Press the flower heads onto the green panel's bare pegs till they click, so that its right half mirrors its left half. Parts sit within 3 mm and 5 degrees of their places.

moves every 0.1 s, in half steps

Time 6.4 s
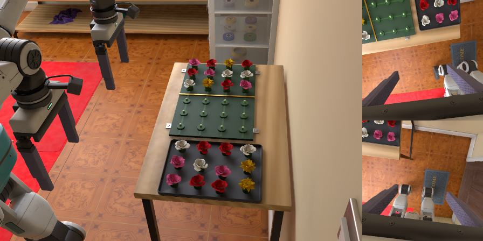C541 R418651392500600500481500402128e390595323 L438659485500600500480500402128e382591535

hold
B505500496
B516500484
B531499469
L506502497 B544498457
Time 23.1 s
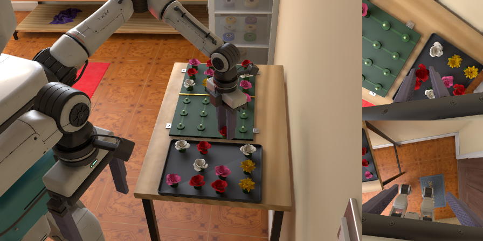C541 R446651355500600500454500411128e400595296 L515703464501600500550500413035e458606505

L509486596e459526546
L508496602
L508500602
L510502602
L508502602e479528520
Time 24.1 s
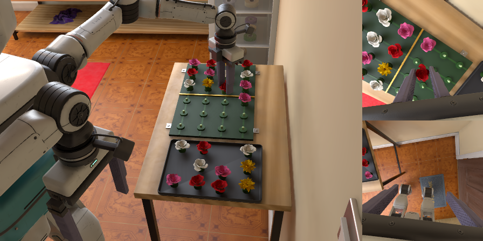C541 R446651355500600500454500411128e400595296 L520703517500600499550500413035e446622518

L503546530
L502540510e496554501
L502522502e494542503
L502508498500500500490
L500502500500500500490
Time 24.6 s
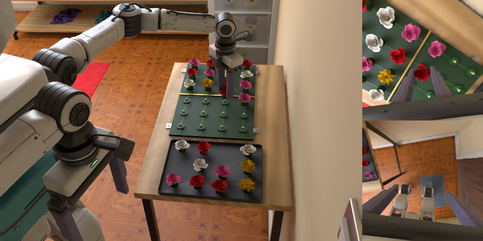C541 R446651355500600500454500411128e400595296 L520711521500600500550500413040e445633519

L500500500500500500490
hold
hold
hold
hold
L500506498
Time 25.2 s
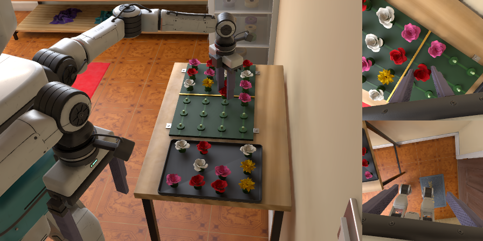C541 R446651355500600500454500411128e400595296 L520711521500600500550500413045e445633519

L502512498
L502516498
L500516498
L500514500500498500500
L500514500
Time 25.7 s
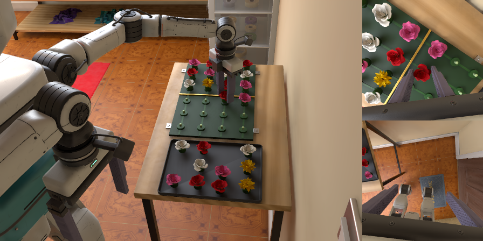C541 R446651355500600500454500411128e400595296 L520715521500600500551500414046e445638519

L500516500
L500512500
L500510500
L500508500500500500500
L500500500
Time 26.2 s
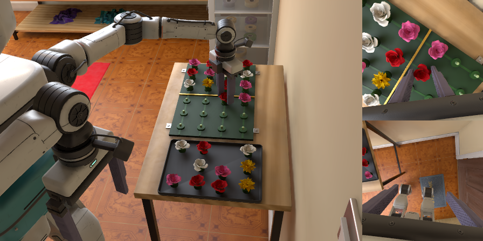C541 R446651355500600500454500411128e400595296 L520716521500600500550500414046e446639518

L500494500
L500492500
hold
hold
L500498500
hold
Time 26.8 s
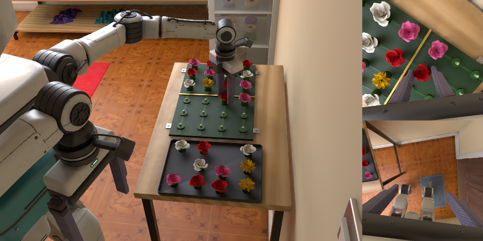C541 R446651355500600500454500411128e400595296 L520716521500600500550500414046e445639519

hold
hold
L500500500
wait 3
L500500500500500500514
hold
